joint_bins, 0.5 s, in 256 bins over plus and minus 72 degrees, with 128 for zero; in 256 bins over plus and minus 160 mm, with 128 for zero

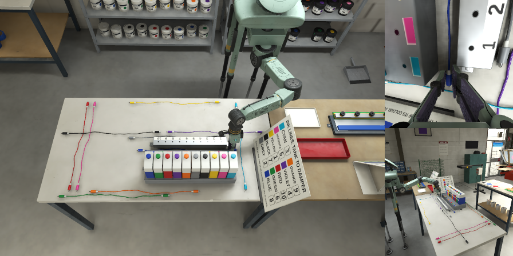R joints -20 107 93 88 -94 -84 -158, 790 -224 24, 23 3 -97, -97 1 -23, 12. Torso joints 611. Base. Camera 1482 -510 1434, -51 4 -86, 3 100 3

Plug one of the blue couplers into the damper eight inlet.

131 132 110 144 147 116 108 0 128 128 128 128
